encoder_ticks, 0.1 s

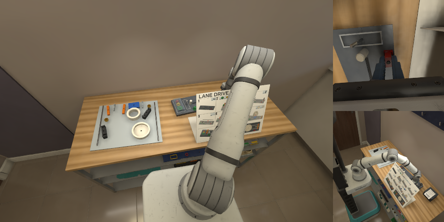R joints 34 54 80 0 45 49, 589 -358 54, 0 -1 -100, -99 -11 0, 13. Torso joints 598. Base. Head -9 52. Camera -2 139 763, 61 -9 -78, -15 -99 0
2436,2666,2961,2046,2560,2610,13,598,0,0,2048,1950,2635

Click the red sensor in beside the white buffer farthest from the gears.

2436,2672,2959,2046,2557,2611,0,598,0,0,2048,1948,2634
